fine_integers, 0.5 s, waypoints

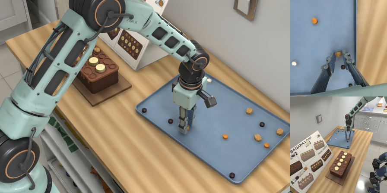R 559 4 29, 1 0 -100, -94 -34 -1, 24. Base. Camera -61 -625 1066, 41 56 -72, 81 -59 0
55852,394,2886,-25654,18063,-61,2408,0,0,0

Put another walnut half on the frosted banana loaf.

55423,1544,6691,-25793,17923,-76,2149,1,-10,0
